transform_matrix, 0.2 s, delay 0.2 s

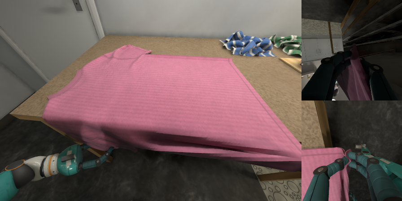R 238 -292 826, -9 -1 -100, -100 0 9, 0, tips 0 -14 143, 12 -2 144, -12 -2 142. L 285 184 619, 45 -84 -30, 89 42 16, 0, tips 0 8 147, 12 -8 148, -12 -4 148. Base. Head 6 49. Camera 186 8 1040, 66 7 -75, 10 -100 0
right matrix: 0.005 -0.996 -0.092 0.238 -1.000 -0.004 -0.009 -0.292 0.008 0.092 -0.996 0.826; gripper: 0.000; thumb: 0.000 -0.014 0.143; index: 0.012 -0.002 0.144; middle: -0.012 -0.002 0.142
left matrix: 0.007 0.893 0.450 0.285 0.336 0.422 -0.842 0.184 -0.942 0.157 -0.297 0.619; gripper: 0.000; thumb: 0.000 0.008 0.147; index: 0.012 -0.008 0.148; middle: -0.012 -0.004 0.148
base: 0.000 0.000 0.000
head: 0.100 0.851

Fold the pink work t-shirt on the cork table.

right matrix: 0.005 -0.996 -0.090 0.238 -1.000 -0.004 -0.009 -0.292 0.009 0.090 -0.996 0.826; thumb: 0.000 0.011 0.128; index: 0.012 -0.023 0.131; middle: -0.012 -0.017 0.133
left matrix: 0.007 0.893 0.450 0.285 0.336 0.422 -0.842 0.184 -0.942 0.157 -0.297 0.620; thumb: 0.000 -0.011 0.138; index: 0.012 0.007 0.141; middle: -0.012 0.011 0.141
head: 0.101 0.851
